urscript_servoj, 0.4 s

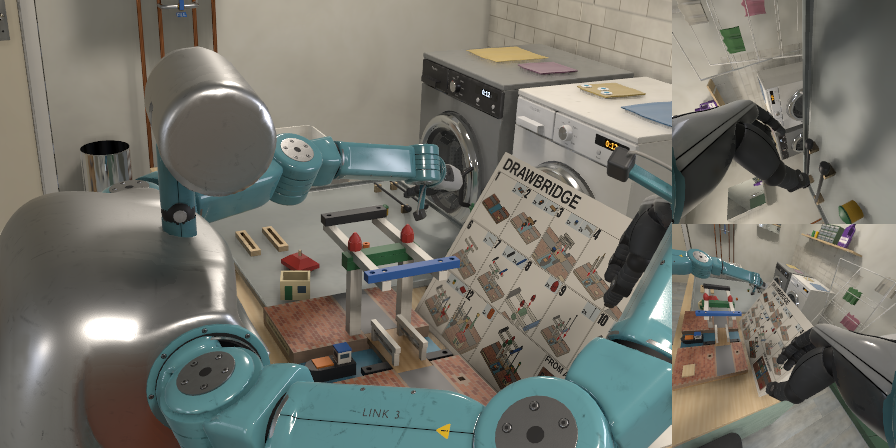R joints 123 55 -67 77 123 -96 -1, 508 -275 292, -27 27 -93, 71 71 0, 32, tips 15 23 124, 21 70 125, 4 70 125. L joints 107 30 -119 29 53 -44 10, 758 571 56, -1 83 -56, -100 -1 0, 48, tips 15 -2 124, 15 -87 125, 6 -43 74. Torso joints 181. Base. Camera -40 -856 673, 35 85 -39, 93 -38 1
servoj([2.1452, 0.9686, -1.1768, 1.3390, 2.1397, -1.6821, -0.0161]) # right
rq_move(170) # right
set_thumb([0.015, 0.023, 0.124]) # right
set_index([0.021, 0.070, 0.125]) # right
set_middle([0.004, 0.070, 0.125]) # right
servoj([1.8702, 0.5244, -2.0837, 0.5035, 0.9213, -0.7725, 0.1773]) # left
rq_move(128) # left
set_thumb([0.015, -0.002, 0.124]) # left
set_index([0.015, -0.087, 0.125]) # left
set_middle([0.006, -0.043, 0.074]) # left
set_torso([0.181])
set_base([0.000, 0.000, 0.0000])

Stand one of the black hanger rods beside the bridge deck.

set_thumb([0.015, 0.024, 0.124]) # right
servoj([1.8645, 0.5239, -2.0830, 0.5005, 0.9187, -0.7693, 0.1813]) # left
rq_move(195) # left
set_thumb([0.015, -0.020, 0.125]) # left
set_index([0.015, -0.067, 0.125]) # left
